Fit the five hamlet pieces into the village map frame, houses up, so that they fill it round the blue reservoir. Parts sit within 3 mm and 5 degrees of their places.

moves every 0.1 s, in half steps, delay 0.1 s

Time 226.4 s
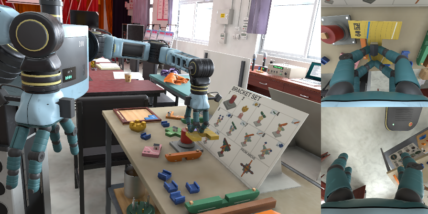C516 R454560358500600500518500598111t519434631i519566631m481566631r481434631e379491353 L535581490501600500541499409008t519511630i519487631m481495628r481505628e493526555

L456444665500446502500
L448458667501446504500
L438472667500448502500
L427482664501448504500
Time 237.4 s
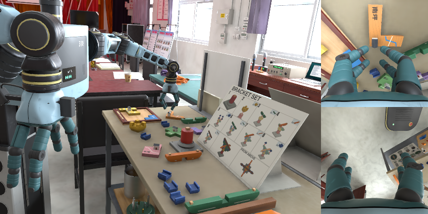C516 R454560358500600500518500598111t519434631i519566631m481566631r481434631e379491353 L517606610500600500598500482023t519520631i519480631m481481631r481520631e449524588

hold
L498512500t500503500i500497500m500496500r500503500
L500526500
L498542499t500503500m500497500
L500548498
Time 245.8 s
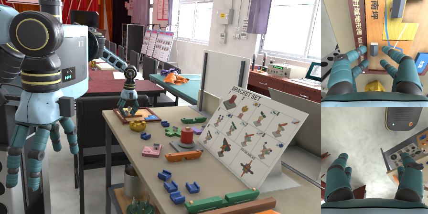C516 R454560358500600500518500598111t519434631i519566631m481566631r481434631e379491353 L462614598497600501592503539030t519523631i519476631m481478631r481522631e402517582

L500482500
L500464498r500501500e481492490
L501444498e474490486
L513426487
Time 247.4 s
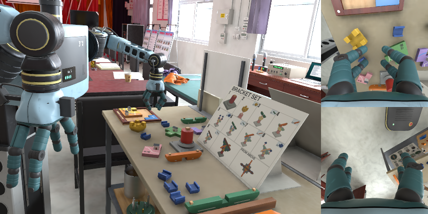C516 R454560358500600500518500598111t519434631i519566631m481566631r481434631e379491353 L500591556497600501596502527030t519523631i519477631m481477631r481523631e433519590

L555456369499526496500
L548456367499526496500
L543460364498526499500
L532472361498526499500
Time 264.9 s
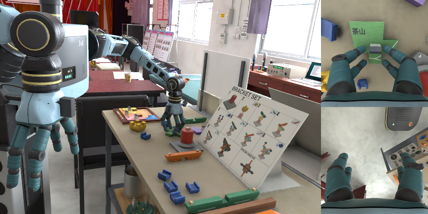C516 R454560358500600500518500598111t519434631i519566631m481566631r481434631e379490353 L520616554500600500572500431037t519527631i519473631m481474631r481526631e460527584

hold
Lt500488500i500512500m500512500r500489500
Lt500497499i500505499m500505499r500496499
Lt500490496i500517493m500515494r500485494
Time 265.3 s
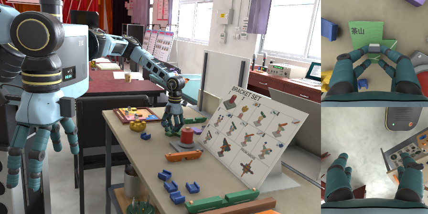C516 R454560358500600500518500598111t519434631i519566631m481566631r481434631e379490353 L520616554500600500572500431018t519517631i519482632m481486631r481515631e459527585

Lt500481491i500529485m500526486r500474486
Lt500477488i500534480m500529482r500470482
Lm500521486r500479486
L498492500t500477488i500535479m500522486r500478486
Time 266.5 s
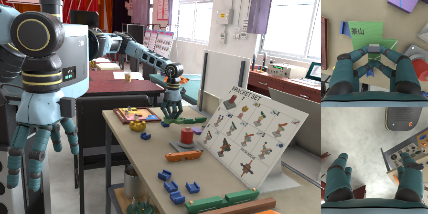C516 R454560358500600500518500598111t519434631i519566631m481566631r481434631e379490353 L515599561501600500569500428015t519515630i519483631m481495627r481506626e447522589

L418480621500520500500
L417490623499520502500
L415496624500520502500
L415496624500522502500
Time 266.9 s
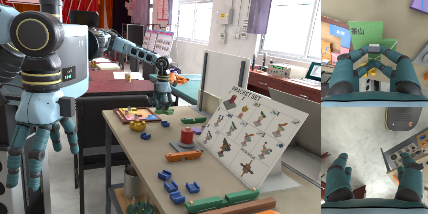C516 R454560358500600500518500598111t519434631i519566631m481566631r481434631e379491353 L501597582500600499560499420015t519515630i519483631m481495627r481506626e430520590

L415496626502522500500e415488490
L415494626502522500500e425494487
L415494626500520500500e435500487
L415496624500520502500
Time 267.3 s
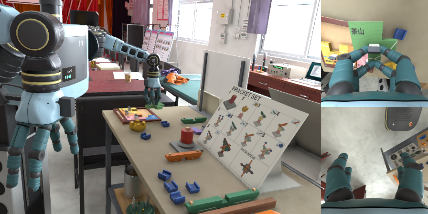C516 R454560358500600500518500598111t519434631i519566631m481566631r481434631e379491353 L490596599501600499551499414015t519515630i519483631m481495627r481506626e418518588

L417498623500520502500
L422506618502520500500
L427518608502518500500
L441534586502514500500
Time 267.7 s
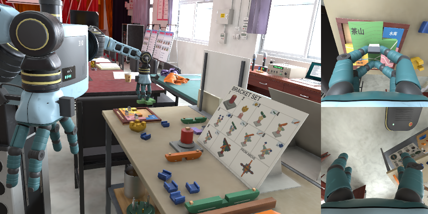C516 R454560358500600500518500598111t519434631i519566631m481566631r481434631e379490353 L476598620500600499541499409015t519515630i519483631m481495627r481506626e412518587

L461548559e505518503
L477554532
L491550514
L497538505
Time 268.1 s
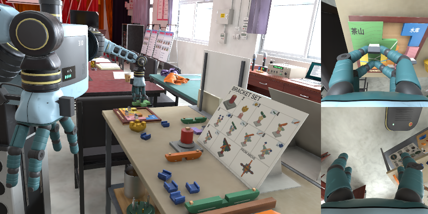C516 R454560358500600500518500598111t519434631i519566631m481566631r481434631e379490353 L472605626500600499539499408015t519515630i519483631m481495627r481506626e414521587

L500524500t499478490
L500514498
hold
hold
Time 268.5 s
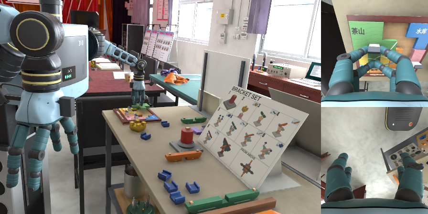C516 R454560358500600500518500598111t519434631i519566631m481566631r481434631e379490353 L472608626500600499539499408015t518515630i519484631m481495627r481506626e415521587

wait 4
L500498498
hold
hold
L501500496502500500500
L501502496504500499500
L501504494506498499500
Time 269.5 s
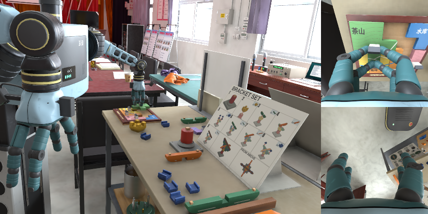C516 R454560358500600500518500598111t519434631i519566631m481566631r481434631e379490353 L473609625500600500539500408015t518515630i519484631m481495627r481506626e415521587

L499504494508496500500i500536478
L499506494
L499508496
L500512498
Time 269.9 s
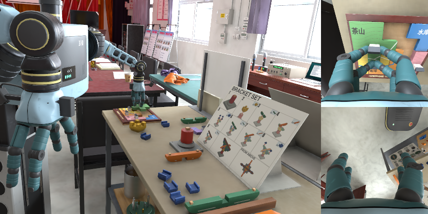C516 R454560358500600500518500598111t519434631i519566631m481566631r481434631e379490353 L472610625500600503540503409015t518515630i519484631m481495627r481506626e414520587

L500514500
L500514500
L500512498
L500512498
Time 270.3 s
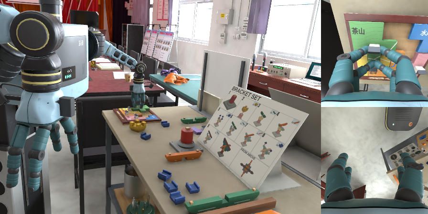C516 R454560358500600500518500598111t519434631i519566631m481566631r481434631e379490353 L472612625500600503540503409015t518515630i519484631m481495627r481506626e415521587

L500512498
L500512498
L500510498
hold
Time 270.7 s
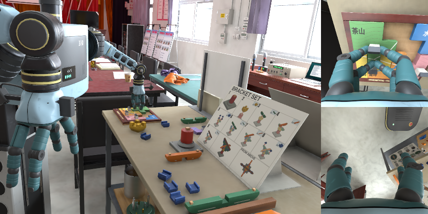C516 R454560358500600500518500598111t519434631i519566631m481566631r481434631e379490353 L473614625500600503540503409015t518515630i519484631m481495627r481506626e416521588

hold
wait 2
L500500500t500489496i499520491m500511494r500488494
L500502500t500499500i500499500m500499500r500499500
Lt500502500i500498500m500498500r500502500
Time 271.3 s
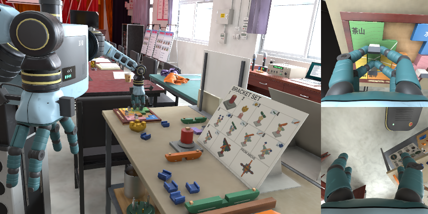C516 R454560358500600500518500598111t519434631i519566631m481566631r481434631e379490353 L473615625500600504540503409016t518516630i519483631m481495627r481506627e416521588

Lt500504500i500496500m500496500r500504500
Lt500507500i500494500m500490501r500510501
Lt500508501i500494500m500488503r500512503
Li500497500m500488503r500512503
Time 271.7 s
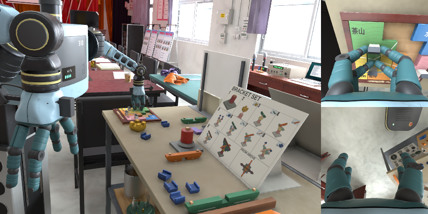C516 R454560358500600500518500598111t519434631i519566631m481566631r481434631e379490353 L473615625500600504540503409027t518521630i519477631m481487628r481514628e416521588

L498498499t501506501m500491503r500509503
L500488498
L500474498t501504500m500496501
L503452497t500499500e480494495
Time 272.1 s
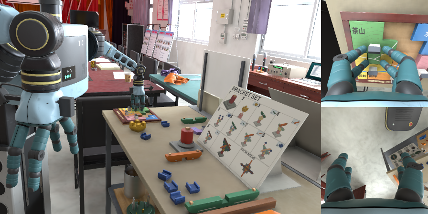C516 R454560358500600500518500598111t519434631i519566631m481566631r481434631e379490353 L472614625500600504540503409034t519526631i519476631m481479631r481522631e416521588

L508436492t500497500r500501500
L533426475r500501500
L559426455
L587442436
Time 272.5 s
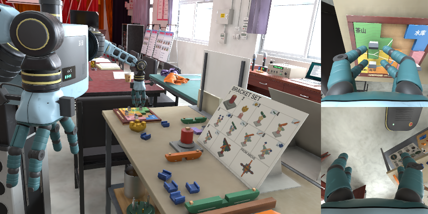C516 R454560358500600500518500598111t519434631i519566631m481566631r481434631e379490353 L476603622501600504540503409031t519524631i519476631m481477631r481523631e414519587

L605460423498498500500e555502513
L615478414e567512515
L618486412
L618490412
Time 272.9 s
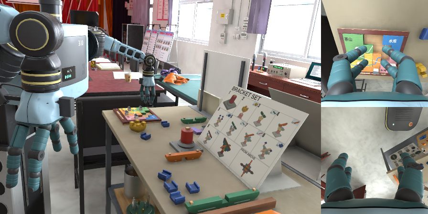C516 R454560358500600500518500598111t519434631i519566631m481566631r481434631e379490353 L491599612500600503541503409031t519524631i519476631m481477631r481523631e423520589

L618492410498500499500
L618494410
L620494409498498499500
L618494410
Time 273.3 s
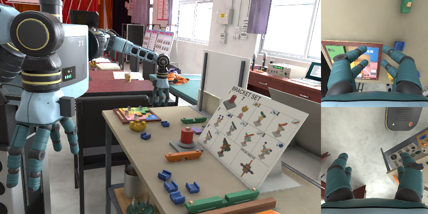C516 R454560358500600500518500598111t519434631i519566631m481566631r481434631e379490353 L512597597500600502542502409031t519524631i519476631m481477631r481523631e438521590

L618494410
L618492410498498499500
L618492410
L617494412
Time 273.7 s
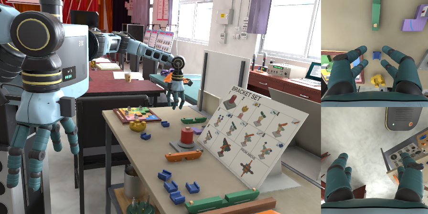C516 R454560358500600500518500598111t519434631i519566631m481566631r481434631e379490353 L530596583500600501543501410031t519524631i519476631m481477631r481523631e456523586

L615496413e612510444
L608504418e608506437
L599512425500498498500e598510431
L579524442
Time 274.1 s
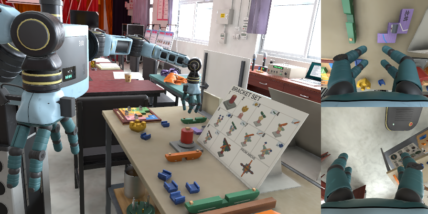C516 R454560358500600500518500598111t519434631i519566631m481566631r481434631e379491353 L546597571499600500543501410031t519524631i519476631m481477631r481523631e474525577

L558534457
L533540475
L516538488
L503530497
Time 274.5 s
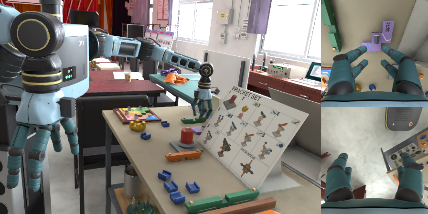C516 R454560358500600500518500598111t519434631i519566631m481566631r481434631e379490353 L556603564500600500544500410031t519524631i519476631m481477631r481523631e482528569

L500520498
L498510500
hold
hold
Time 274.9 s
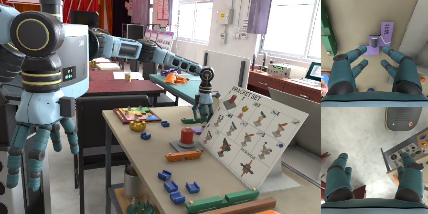C516 R454560358500600500518500598111t519434631i519566631m481566631r481434631e379490353 L556605564500600500544500410031t519524631i519476631m481477631r481523631e482529569

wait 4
L496498501
hold
hold
hold
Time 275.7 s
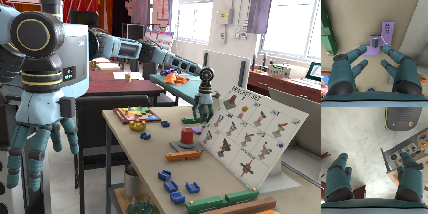C516 R454560358500600500518500598111t519434631i519566631m481566631r481434631e379490353 L556605565500600500544500410031t519524631i519476631m481477631r481523631e482529569

L498512500
L498528500
L498544500
L500550500498500500500
L498546499
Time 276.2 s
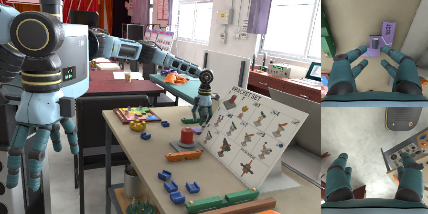C516 R454560358500600500518500598111t519434631i519566631m481566631r481434631e379490353 L556611565500600500543500410031t519524631i519476631m481477631r481523631e483531568

L498538500
L498526500
L498516500
hold
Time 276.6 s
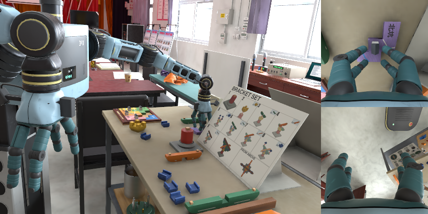C516 R454560358500600500518500598111t519434631i519566631m481566631r481434631e379490353 L556616565500600500544500410031t519524631i519476631m481477631r481523631e484534566

hold
hold
hold
Lt500495500i500505500m500505500r500496500
hold
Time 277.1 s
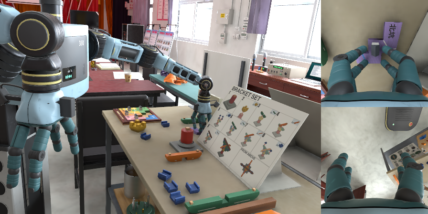C516 R454560358500600500518500598111t519434631i519566631m481566631r481434631e379490353 L556616565500600500544500410031t519524631i519476631m481477631r481523631e484534566

Lt500495500i500505500r500496500
Lt500495500i500505500m500505500r500496500
Lt500495500i500505500m500505500r500496500
Lt500495500i500505500r500496500
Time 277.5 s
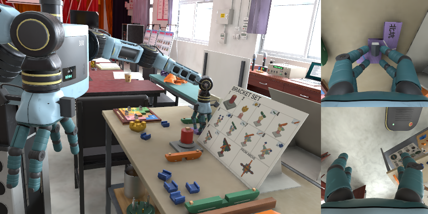C516 R454560358500600500518500598111t519434631i519566631m481566631r481434631e379490353 L556616565500600500544500410017t519516631i519483631m481483631r481518631e484534566

Lt500495500i500505500m500505500r500496500
Lt500495500i500505500m500505500r500496500
Lt499500500i500500499r500496500
Li500500499m500503500r500496500
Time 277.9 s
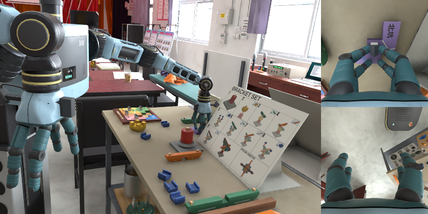C516 R454560358500600500518500598111t519434631i519566631m481566631r481434631e379490353 L556616565500600500544500410012t519513632i519485632m481489631r481513631e484534566

Lt500497499i500503499m500501500r500499500
Lt500488495i500516494m500513494r500488494
Lt500480491i500528486m500524486r500476487
Lt500476487i500535479m500530480r500470481
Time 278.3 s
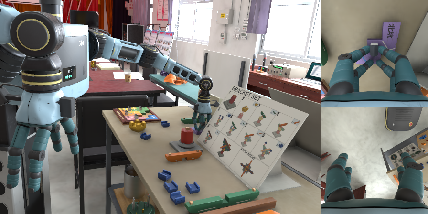C516 R454560358500600500518500598111t519434631i519566631m481566631r481434631e379490353 L556616565500600500544500410010t518512631i519486631m481494629r481508629e484534566

L498492499t500478488i500534480m500524484r500476485
L498482499t500479489i500532481m500523485r500478486
L498464500t500480490i500531482m500522486
L495444503r500479487
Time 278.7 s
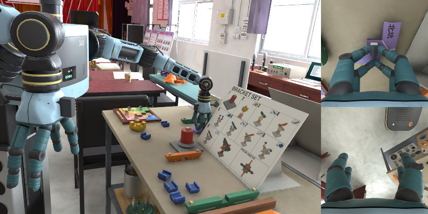C516 R454560358500600500518500598111t519434631i519566631m481566631r481434631e379490353 L556615565500600500544500410008t518511630i519486631m481496628r481506628e484533566

L482424511500494500500m500521486
L458410523500478500500i500530483
L429406538500460500500
L402412553500442500500
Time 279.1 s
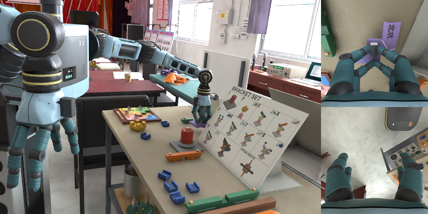C516 R454560358500600500518500598111t519434631i519566631m481566631r481434631e379490353 L553604566500600500548500412008t518511630i519486631m481496628r481506628e477527574

L384422563500432500500
L373434570499424502500
L369442573499422502500t500481491i499530483m500521487r500480488
L368450575499420502500
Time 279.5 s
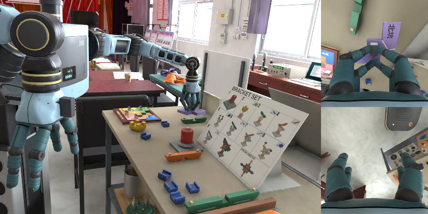C516 R454560358500600500518500598111t519434631i519566631m481566631r481434631e379490353 L533591577501600500579499439008t518511630i519486631m481496628r481506628e458523585

L367458578499422502500e366490534
L365464580499422502500e365496522
L363478581499422502500e367498512
L364492582499420502500e371498502
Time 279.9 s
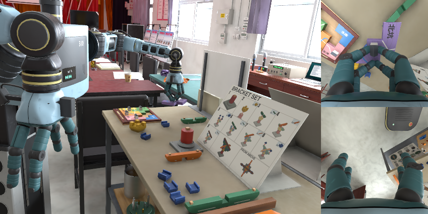C516 R454560358500600500518500598111t519434631i519566631m481566631r481434631e379491353 L513585589501600500597499476008t518511631i519486631m481496628r481506628e436521590

L367516582499422502500e384496495
L377542577499424502500e399498490
L393566567499428502500i499530484m500520488e423500488
L410580555500436502500i499530484e446502490
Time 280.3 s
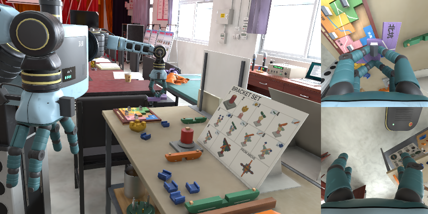C516 R454560358500600500518500598111t519434631i519566631m481566631r481434631e379491353 L496589600501600500599499512008t518511631i519486631m481496628r481506628e420521588

L434582541500450502500i499530484e468504495
L457578527i499530483r500481488e489504498
Re500502498 L477568514t501482491i499529484e502508500
L489554505i499529484
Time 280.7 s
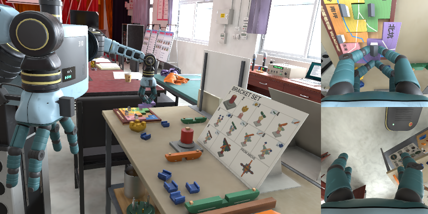C516 R454560358500600500518500598111t519434631i519566631m481566631r481434631e379491353 L486601607500600500593500537008t518511631i519486631m481496628r481506628e416522588

L496540501i499529484r500481489
L498526500i499530483
L498514500i499530483r500481488
Li499530483
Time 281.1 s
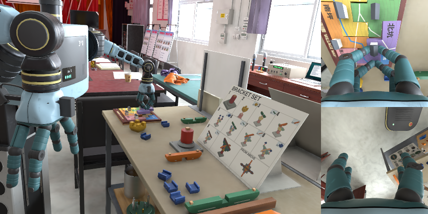C516 R454560358500600500518500598111t519434631i519566631m481566631r481434631e379491353 L485608607500600500593500538008t519511631i519486631m481496628r481506628e418522588

Li499530483
L500500498i499530483
Li499530483m500520487
hold
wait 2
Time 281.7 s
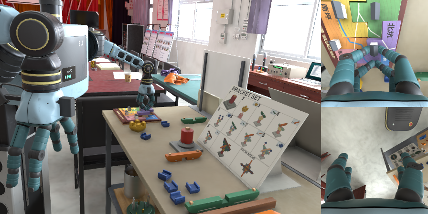C516 R454560358500600500518500598111t519434631i519566631m481566631r481434631e379491353 L485608607500600500593500538008t519511631i519486631m481496628r481506628e418522588

hold
hold
L501498498
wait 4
L498500500
L500502500498502500500
L500506500497504503500
L502506500495506503500
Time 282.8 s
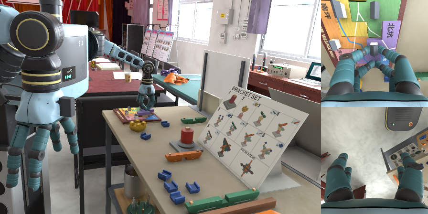C516 R454560358500600500518500598111t519434631i519566631m481566631r481434631e379491353 L485609607500600499593501537008t519511631i519486631m481496628r481506628e418523588

L502508500495506503500
L502510500
L500512500
L500512498
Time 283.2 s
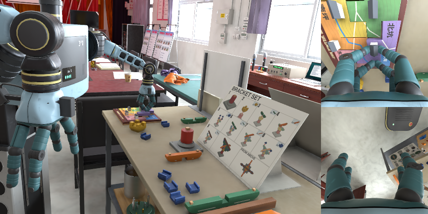C516 R454560358500600500518500598111t519434631i519566631m481566631r481434631e379491353 L486610607498600497594503534008t519511631i519486631m481496628r481506628e420523589

L498512499
L498514500
L500514500
L500514498
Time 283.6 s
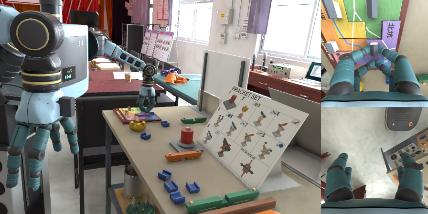C516 R454560358500600500518500598111t519434631i519566631m481566631r481434631e379491353 L485613607498600497594503534008t519511631i519486631m481496628r481506628e421523589

L500512498
L500510498
Lt499482491i500531482r500480488
L500502498
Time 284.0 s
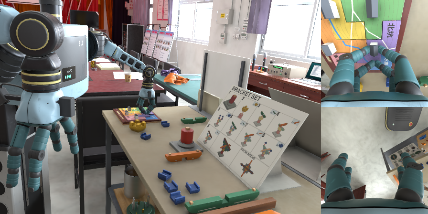C516 R454560358500600500518500598111t519434631i519566631m481566631r481434631e379491353 L485614607498600497594503534008t519511630i519486631m481496628r481506628e422523589

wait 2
Lt500490496i500517493m500511494r500490495
Lt501500500i500500501m500501500r500501500
Lt500502500i500498500m500498500r500502500
Lt500504500i500496500m500496500r500504500
